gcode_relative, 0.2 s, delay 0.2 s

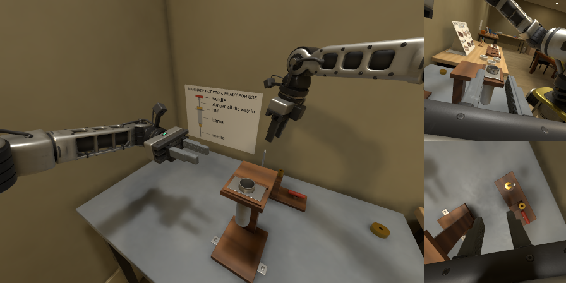R 581 -194 279, 14 12 -98, 65 -76 0, 36. L 453 27 296, -53 -85 0, -85 53 0, 34. Base. Camera 131 -1 506, 88 -1 -48, -1 -100 0

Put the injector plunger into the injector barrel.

T1 G91 G1 X24.1 Y-3.6 Z-28.8 A0.4 B-1.1 C-12.4 S36.1
